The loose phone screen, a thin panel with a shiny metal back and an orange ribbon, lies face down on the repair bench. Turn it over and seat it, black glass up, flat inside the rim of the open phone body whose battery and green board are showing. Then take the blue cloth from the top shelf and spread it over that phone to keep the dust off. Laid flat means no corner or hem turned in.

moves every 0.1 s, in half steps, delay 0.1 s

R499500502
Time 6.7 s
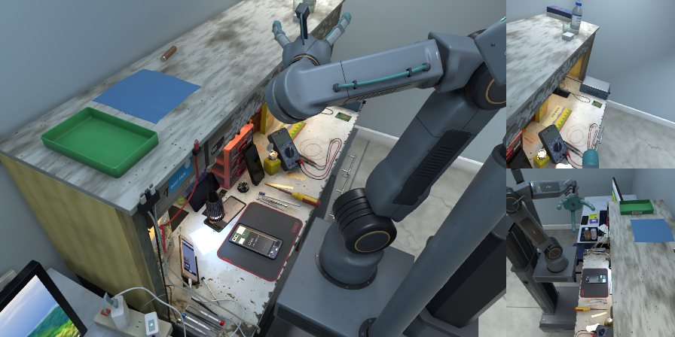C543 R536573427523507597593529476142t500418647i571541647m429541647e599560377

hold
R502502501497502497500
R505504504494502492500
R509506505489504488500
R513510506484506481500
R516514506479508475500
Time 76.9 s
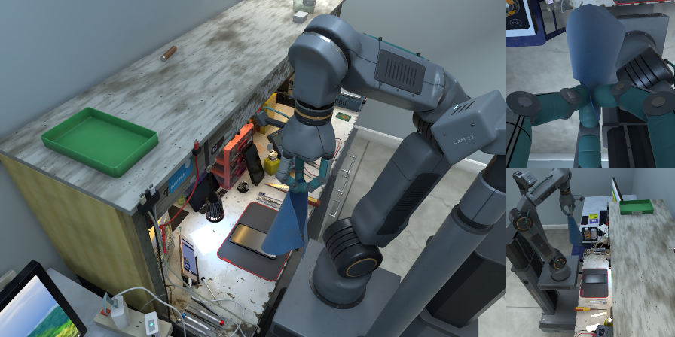C543 R528613360500600495587503549000t500493644i508506643m496501642e596587378

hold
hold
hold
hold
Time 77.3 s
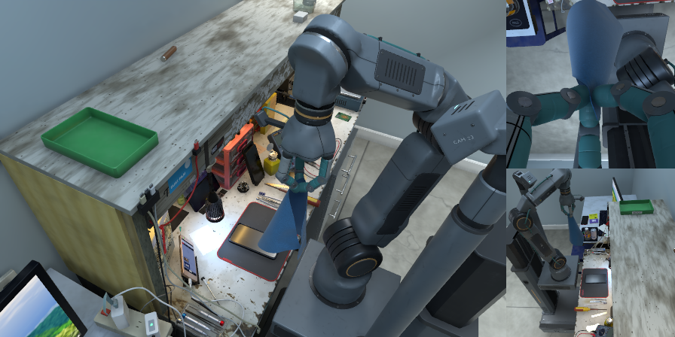C543 R528613360500600495587503549000t500493644i508506643m496501642e596587378

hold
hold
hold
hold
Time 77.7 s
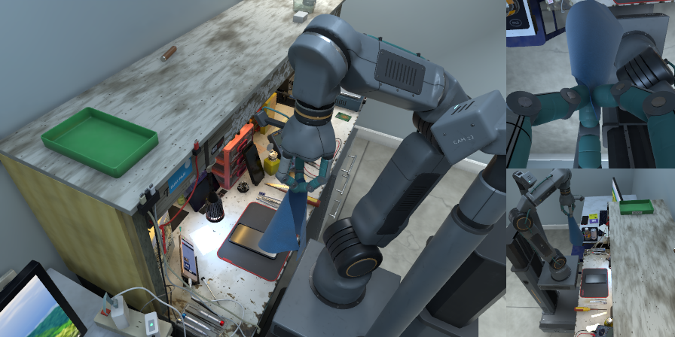C543 R528613360500600495587503549000t500493644i508506643m496501642e596587378

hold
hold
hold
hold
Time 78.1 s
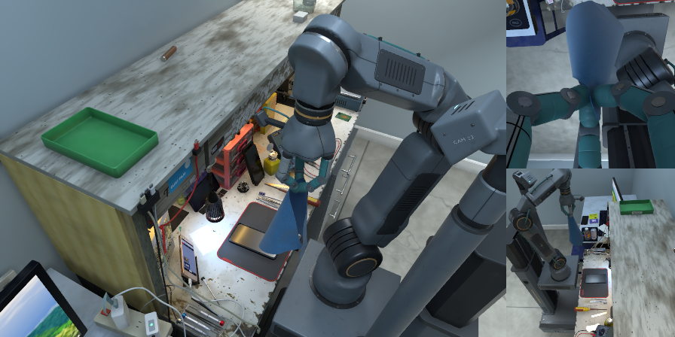C543 R528613360500600495587503549000t500493644i508506643m496501642e596587378

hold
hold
R498500509500496500500
R496504517500492500500
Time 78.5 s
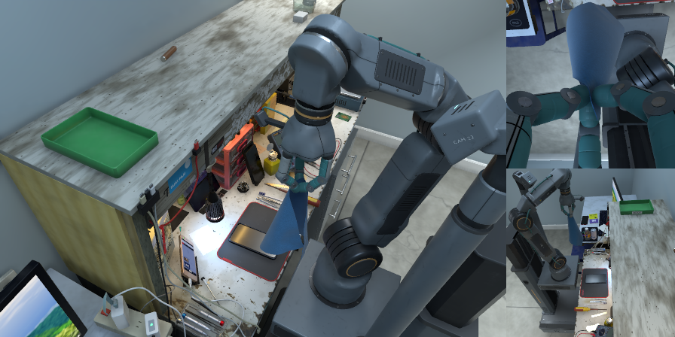C543 R528613360500600495587503549000t500493644i508506643m496501642e596587378

R494508535500482500500
R492512550502474501500
R489514566502464501500
R487518578502456501500
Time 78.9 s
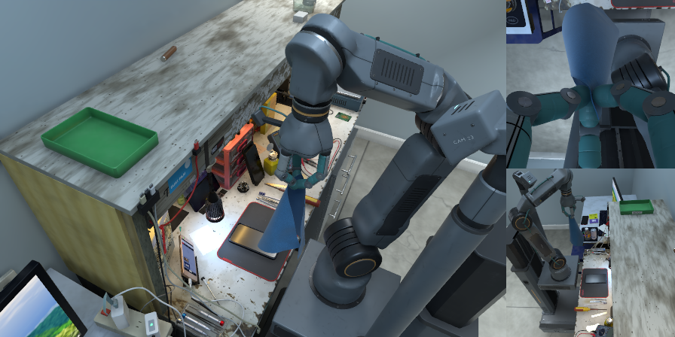C543 R528614362500600495584503554000t500493644i508506643m496501642e597587376

R486520585502452501500
R487520586502450501500
R492520587502450501500
R497522587502448501500
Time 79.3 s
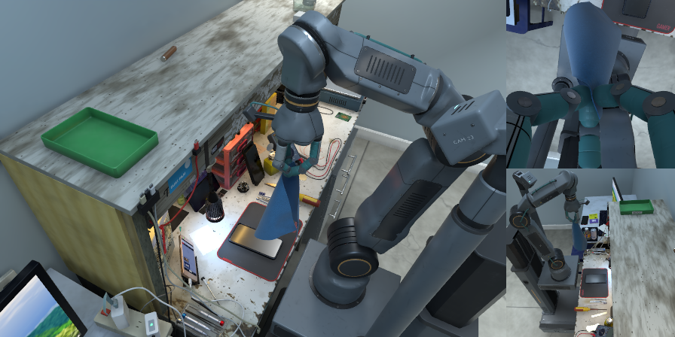C543 R526617375501600495568503573000t500493644i508506642m496501642e596586370

R509522586501448498500
R520522585501448498500
R528522584501448498500
R534522584500448500500
